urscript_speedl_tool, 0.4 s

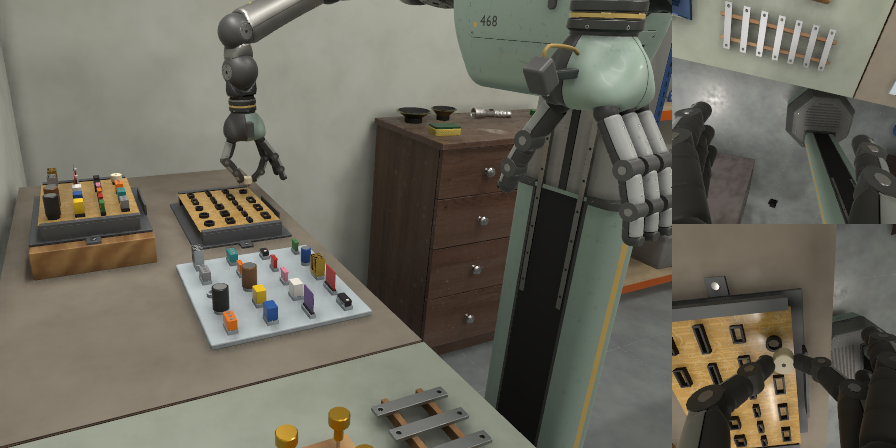R -191 369 1218, 4 100 0, 91 -4 41, 14, tips 0 -17 144, 23 78 145, 0 15 146, -23 78 145. L 228 161 492, 1 100 -1, -55 1 84, 126, tips 0 76 145, 23 -74 147, 0 -74 147, -23 -74 147. Base. Camera 433, 1 37 93, 100 -3 0

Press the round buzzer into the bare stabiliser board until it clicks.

speedl(in_tool([-0.006, -0.002, 0.001, 0.00, 0.00, 0.00]), a=5) # right
rq_move(255) # right
set_thumb([0.000, 0.000, 0.000]) # right
set_index([0.000, 0.000, 0.000]) # right
set_middle([0.000, 0.000, 0.000]) # right
set_ring([0.000, 0.000, 0.000]) # right
speedl(in_tool([0.000, 0.000, 0.000, 0.00, 0.00, 0.00]), a=5) # left
rq_move(0) # left
set_thumb([0.000, 0.000, 0.000]) # left
set_index([0.000, 0.000, 0.000]) # left
set_middle([0.000, 0.000, 0.000]) # left
set_ring([0.000, 0.000, 0.000]) # left
set_base([0.000, 0.000, 0.000])
